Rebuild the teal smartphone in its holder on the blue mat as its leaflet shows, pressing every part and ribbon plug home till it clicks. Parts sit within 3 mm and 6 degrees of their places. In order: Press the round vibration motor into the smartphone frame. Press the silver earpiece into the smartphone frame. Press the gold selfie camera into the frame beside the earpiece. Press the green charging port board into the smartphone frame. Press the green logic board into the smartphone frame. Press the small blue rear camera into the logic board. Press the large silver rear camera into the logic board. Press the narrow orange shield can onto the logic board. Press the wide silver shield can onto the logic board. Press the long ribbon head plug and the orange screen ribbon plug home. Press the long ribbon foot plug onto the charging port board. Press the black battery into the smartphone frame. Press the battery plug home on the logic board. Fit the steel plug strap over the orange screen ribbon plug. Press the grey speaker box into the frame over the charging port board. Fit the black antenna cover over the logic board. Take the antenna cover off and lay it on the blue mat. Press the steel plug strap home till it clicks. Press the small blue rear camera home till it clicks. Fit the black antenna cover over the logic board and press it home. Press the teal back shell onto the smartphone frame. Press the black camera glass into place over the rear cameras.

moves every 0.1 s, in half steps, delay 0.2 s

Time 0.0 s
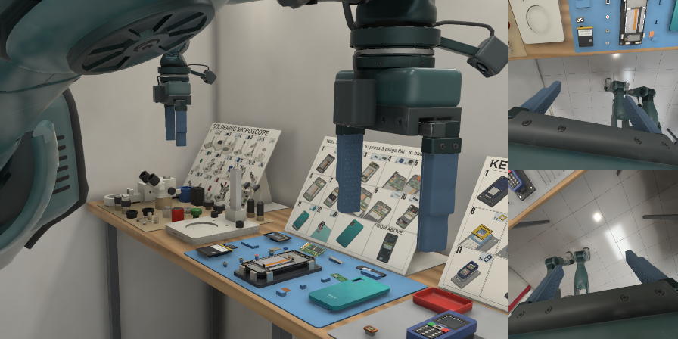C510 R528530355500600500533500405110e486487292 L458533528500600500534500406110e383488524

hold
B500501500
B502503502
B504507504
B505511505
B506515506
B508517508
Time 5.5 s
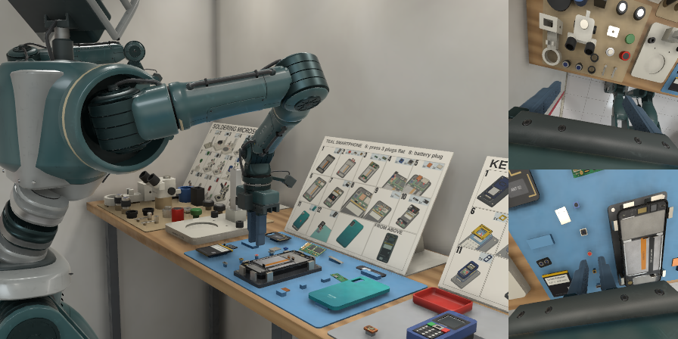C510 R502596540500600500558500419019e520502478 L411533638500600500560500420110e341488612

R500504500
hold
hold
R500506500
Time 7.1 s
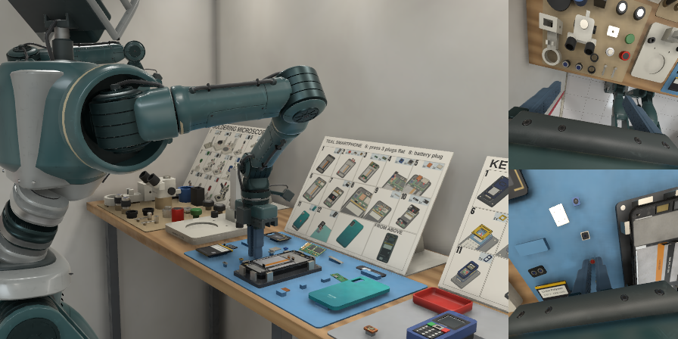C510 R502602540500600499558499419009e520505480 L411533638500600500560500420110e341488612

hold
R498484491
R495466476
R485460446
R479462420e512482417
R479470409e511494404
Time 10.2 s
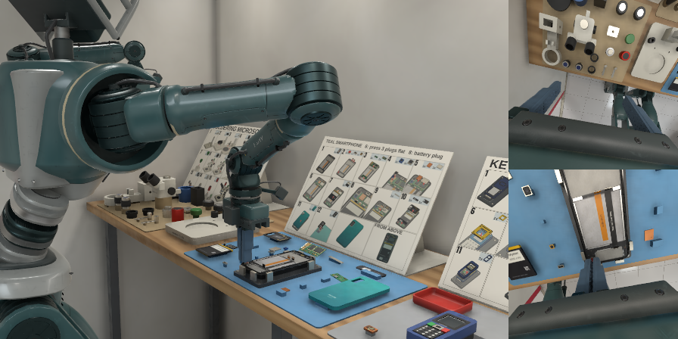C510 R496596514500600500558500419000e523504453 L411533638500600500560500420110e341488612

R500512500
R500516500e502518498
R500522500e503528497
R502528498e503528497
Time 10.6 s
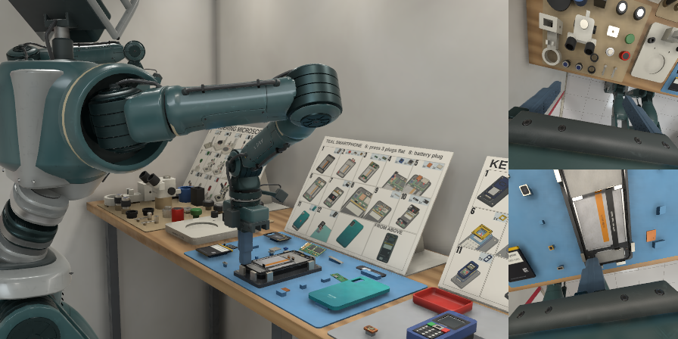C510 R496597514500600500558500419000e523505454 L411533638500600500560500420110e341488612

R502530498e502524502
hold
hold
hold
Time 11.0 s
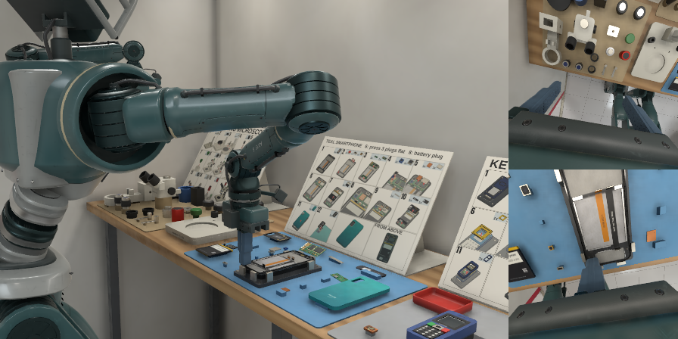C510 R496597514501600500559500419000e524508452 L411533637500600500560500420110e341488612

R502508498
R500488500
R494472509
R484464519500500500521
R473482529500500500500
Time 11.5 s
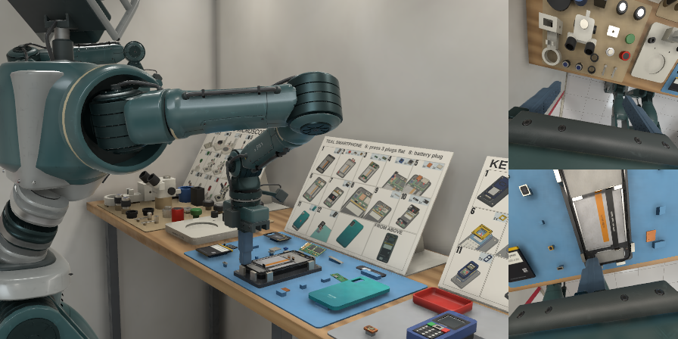C510 R496595514500600500558500419000e524507452 L412533638500600500560500420110e341488612

R469504538
R469524540
R469534538
R472532533
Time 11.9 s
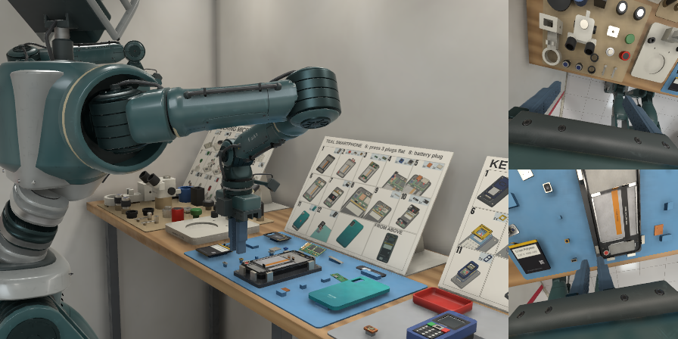C510 R490593521500600499558500419021e524508463 L411533638500600500560500420110e341488612

R478522524
R489510512
R497504503
hold
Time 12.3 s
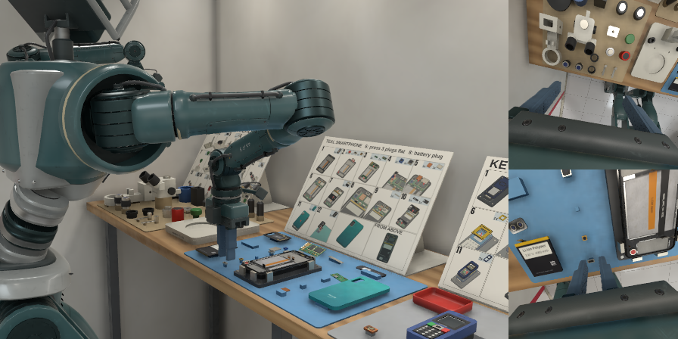C510 R485599527500600499558499419021e523511471 L411533638500600500560500420110e341488612

hold
R500506498e500498502
R498514498e498500508
R498514500e498504508
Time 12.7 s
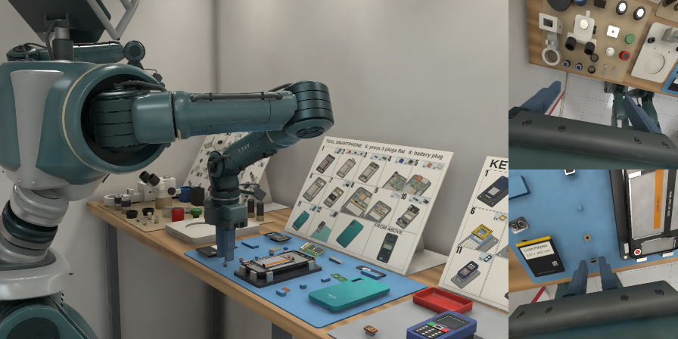C510 R484600528500600500559500419021e523511471 L411533638500600500560500420110e341488612

R500510500e500508502
hold
hold
R500502500500500500489
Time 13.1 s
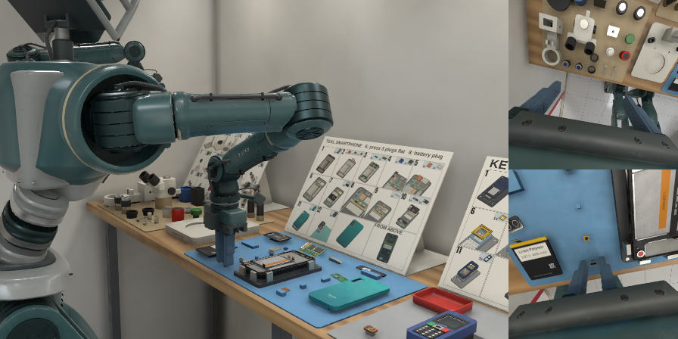C510 R484602527500600500559500419021e523512472 L411533638500600500560500420110e341488612

hold
R500500500
R500500500500500500497
hold
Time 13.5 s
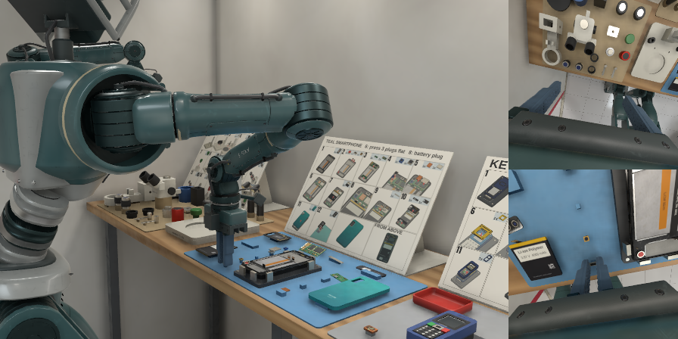C510 R484602527500600500558500419012e523512472 L411533638500600500560500420110e341488612

R500500500500500500497
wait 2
R504492501
R510482500
R527476500
R545476502
R567474502
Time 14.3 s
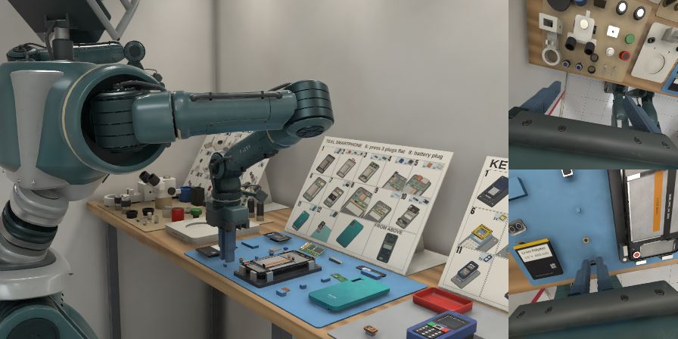C510 R486600527500600500559500419012e523511471 L411533638500600500560500420110e341488612

R584474502
R596478502
R602482502
R598488501
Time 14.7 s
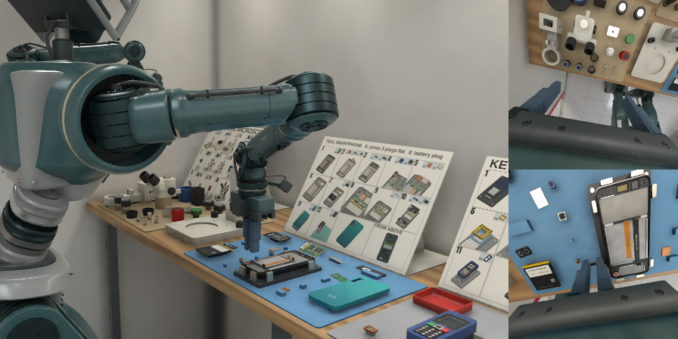C510 R505593528500600500558500419012e524508461 L411533638500600500560500420110e341488612

R587494503
R571502501e500500500
R555508502
R532514503
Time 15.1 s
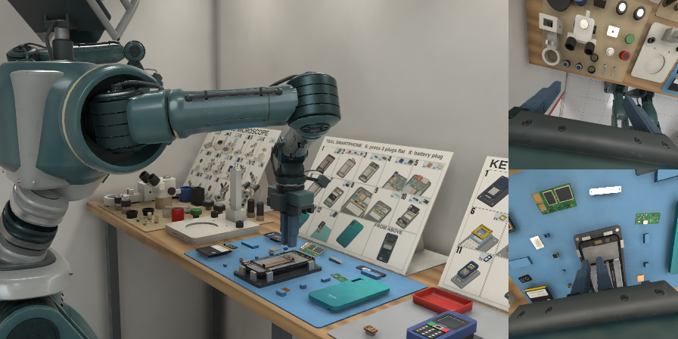C510 R524592529499600500558500419012e524508459 L411533638500600500560500420110e341488612

R514518501
R506516499
R502512500
hold
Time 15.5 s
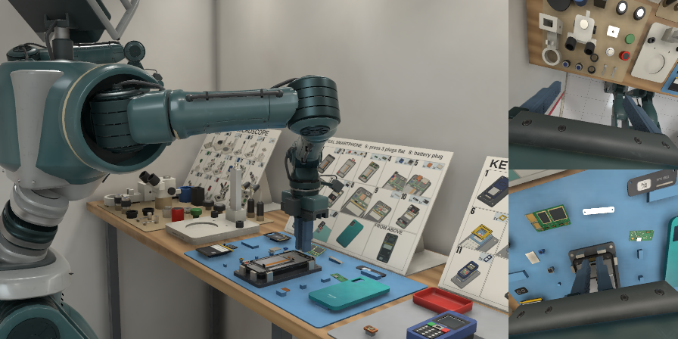C510 R529595530500600500559500419012e524509459 L411533638500600500560500420110e341488612

hold
hold
R500502502
R499504504
R500506502
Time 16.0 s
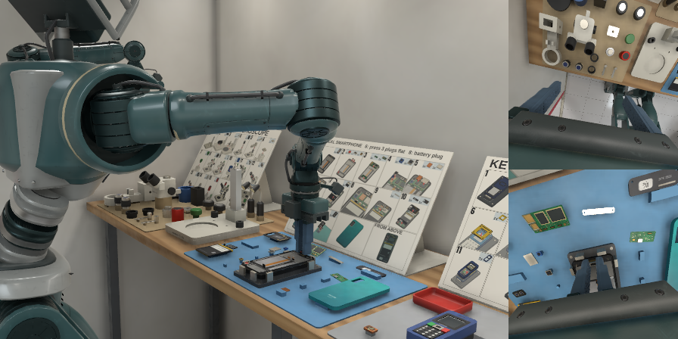C510 R529596530500600500558500419012e524510460 L411533638500600500560500420110e341488612

R500504500500500500505
R500504500
R500500500
R498496500
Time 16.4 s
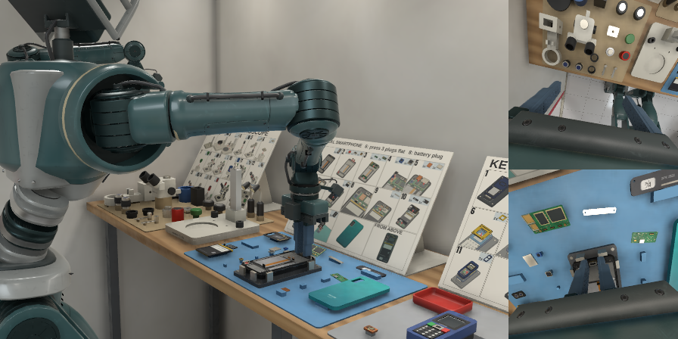C510 R529597530500600500558500419017e524511461 L411533638500600500560500420110e341488612

R498490500
R498492500
R497496497500500498483
R495498497506500493500
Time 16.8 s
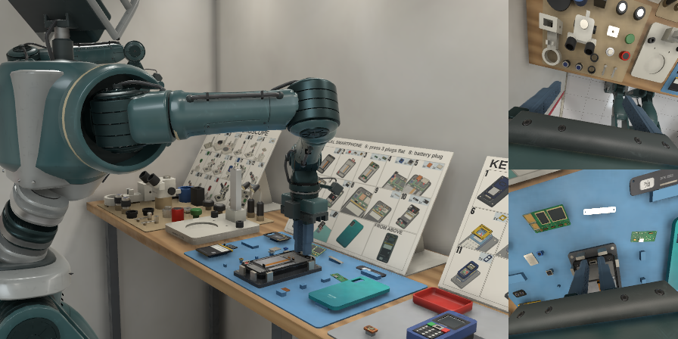C510 R529596530500600500558500419017e524510460 L411533638500600500560500420110e341488612

R497500497509500488500
R498504498506500491500
R498508500
R500512500
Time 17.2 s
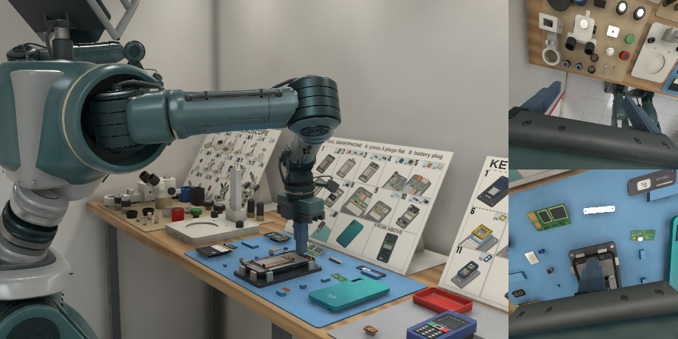C510 R528595529506600504559500419000e524509458 L411533638500600500560500420110e341488612

R500518500
R500522500
R500528500
R500530500
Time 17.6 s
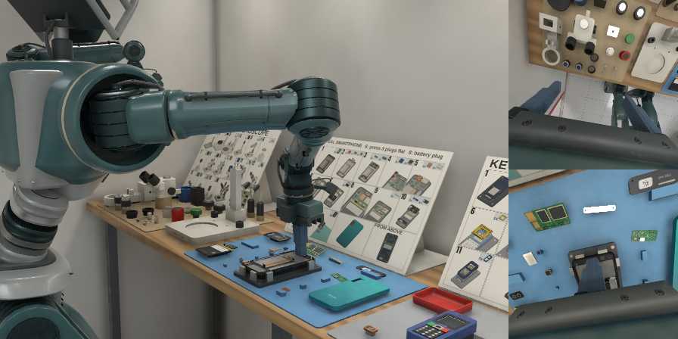C510 R528597529507600505558500419000e524510458 L411533637500600500560500420110e341488612

hold
hold
R500506500
R498482500
R483464502500500502500
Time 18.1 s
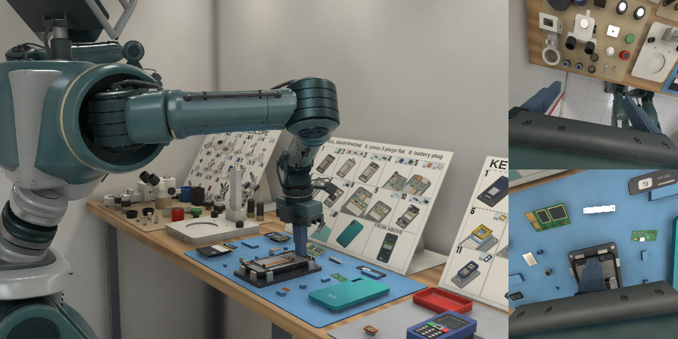C510 R528597529507600505558500419000e524510458 L411533637500600500560500420110e341488612

R464458506500500502516
R447476509497500503500e499482516
R434498512497502503500e499486524
R425512514497502503500
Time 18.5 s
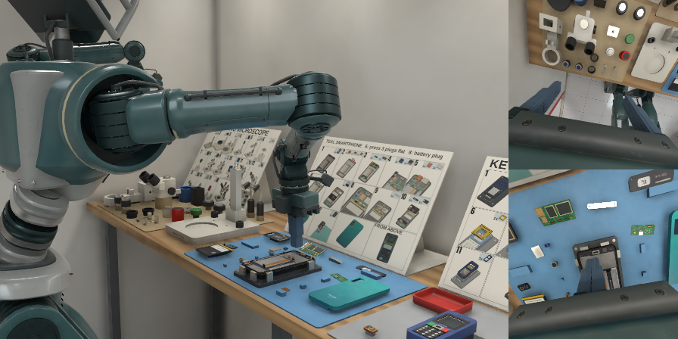C510 R522590530505600504558500419008e524506458 L411533638500600500560500420110e341488612

R421522514497500505500
R421530514497500505500
R428532513497502503500
R443528510499502504500
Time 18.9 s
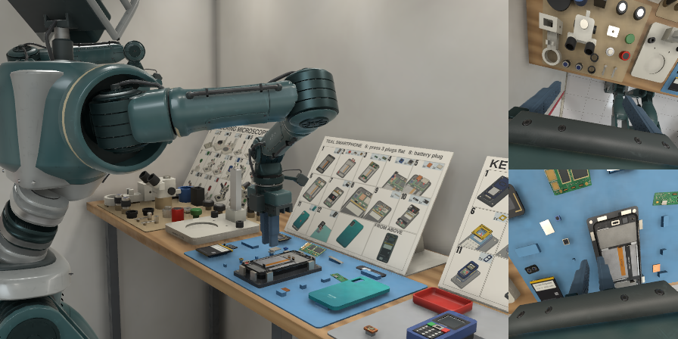C510 R506594533502600501558500418016e523508467 L411533638500600500560500420110e341488612

R458522505499500504500
R479512504
R494504501
hold
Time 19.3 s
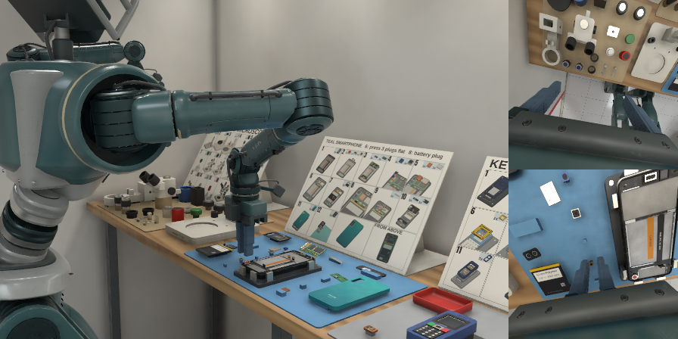C510 R494599534500600500557500418016e523511473 L411533638500600500560500420110e341488612

hold
R500506500
R500512500
R500514500
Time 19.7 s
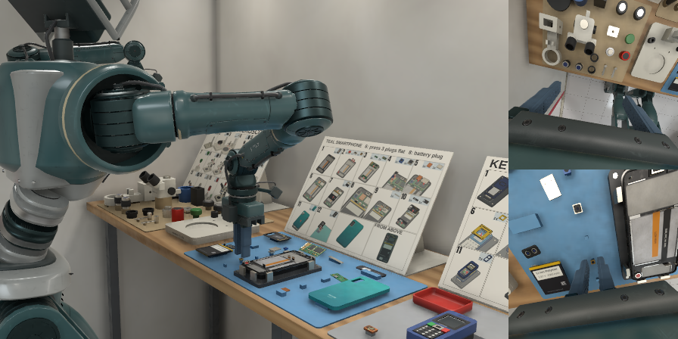C510 R494600534500600500557500418016e523511473 L411533638500600500560500420110e341488612

R500510500
hold
hold
R500500500500500500491
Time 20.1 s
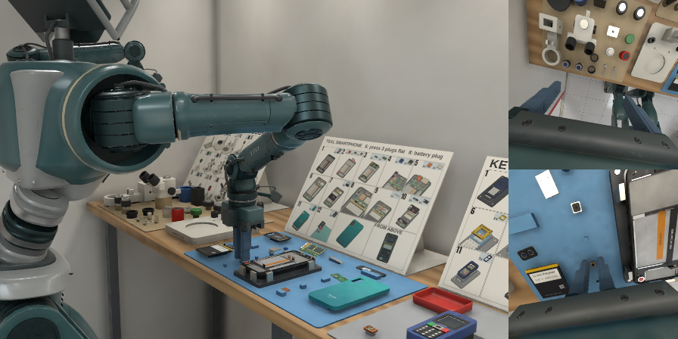C510 R494602534500600500557500418016e523513473 L411533638500600500560500420110e341488612

hold
hold
hold
hold
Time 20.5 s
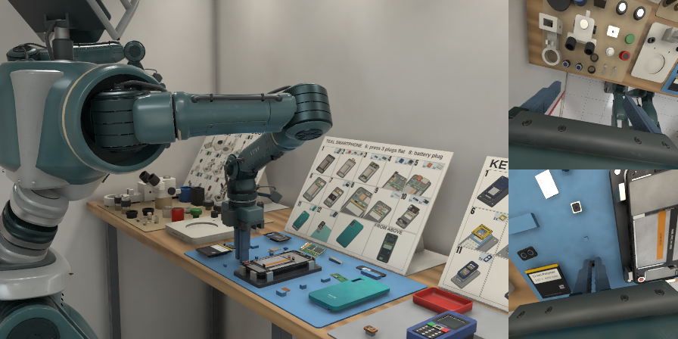C510 R494602534500600500557500418007e523513473 L411533638500600500560500420110e341488612

R500500500500500500497
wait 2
R502492500500504500500
R506484499500508500500
R517478496500518500500
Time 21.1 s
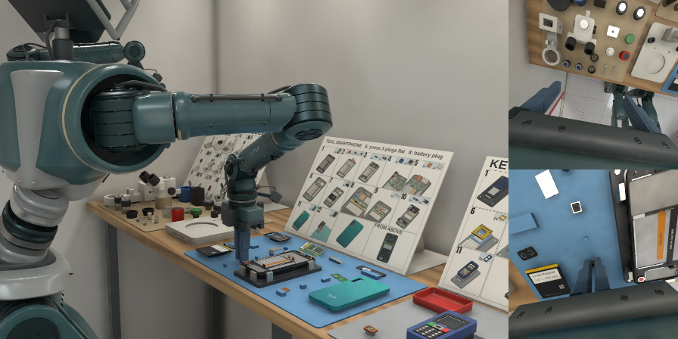C510 R494602534500600500557500418007e523512473 L411533638500600500560500420110e341488612

R528476494500532500500
R541474490500550500500e502482472
R554474487500564500500e504480464
R565476483500576500500e502484462
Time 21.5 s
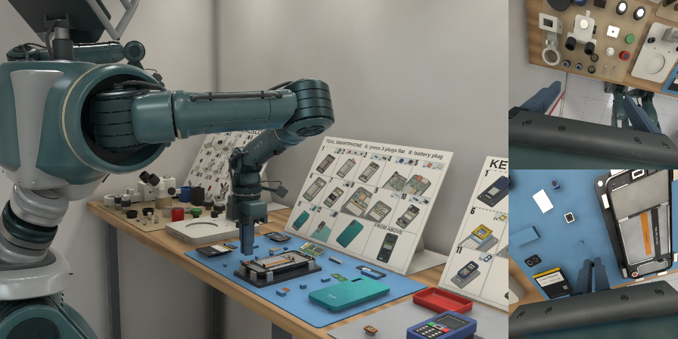C510 R497598534500600500545500410007e523510470 L411533638500600500560500420110e341488612

R572482481500586500500
R576488482500590500500
R576492482500588500500
R567500482500582500500
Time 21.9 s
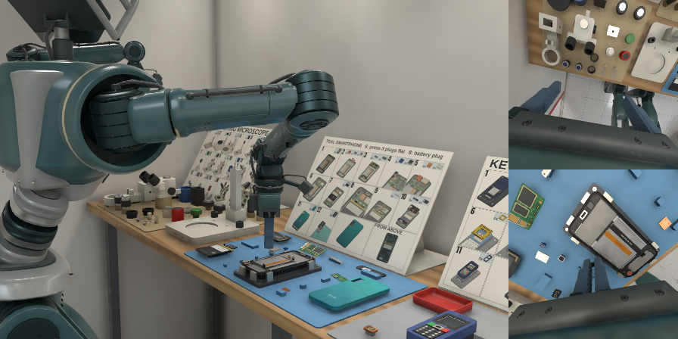C510 R513592530500600500480500402007e524507460 L411533638500600500560500420110e341488612

R559504484500572500500
R545508489500554500500
R532512493500538500500e500500500
R517514496500522500500
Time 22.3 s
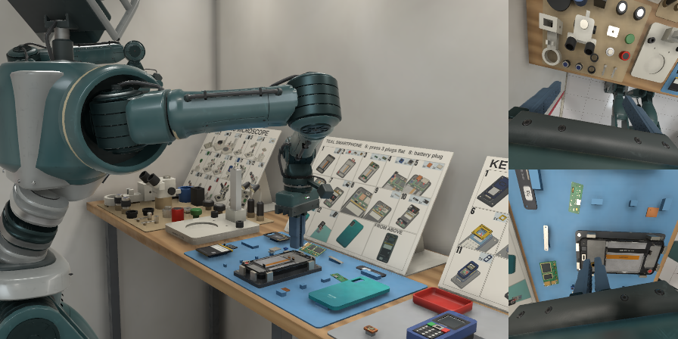C510 R528592527500600500429500430007e524509456 L411533638500600500560500420110e341488612

R509512498500510500500
R502512498498504500500
R502508500
R500506500
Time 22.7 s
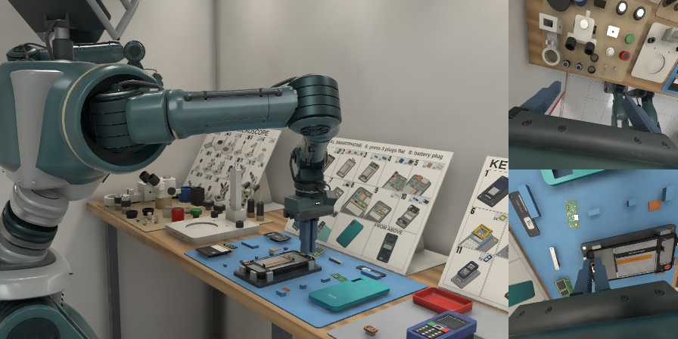C510 R531594526499600500419500441007e524509456 L411533638500600500560500420110e341488612

hold
hold
hold
R500502502
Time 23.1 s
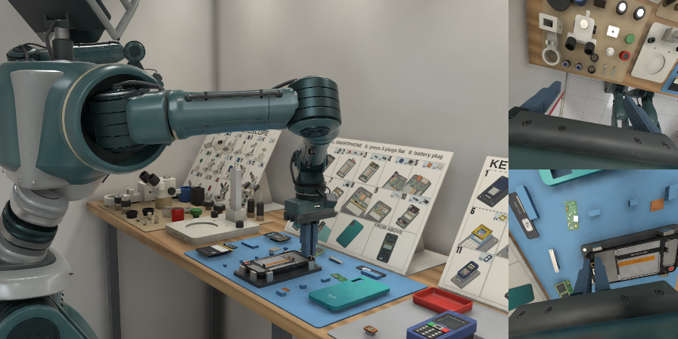C510 R531596526500600500419500442007e524510457 L411533638500600500560500420110e341488612

R502504502
R502504502
R500504500502500498506
hold
R500502500500500500500
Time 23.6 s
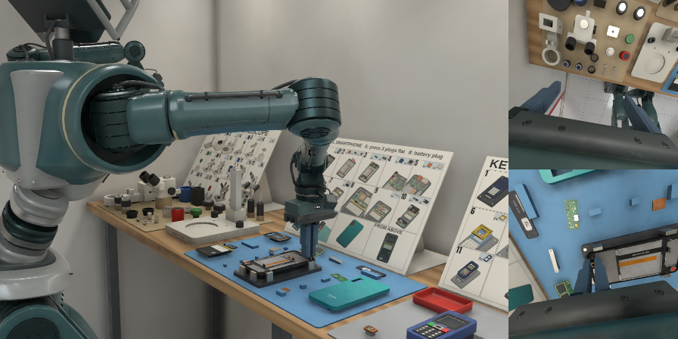C510 R532597526500600500419500442008e524510457 L411533638500600500560500420110e341488612

hold
R500498500
R500494500
R500490500
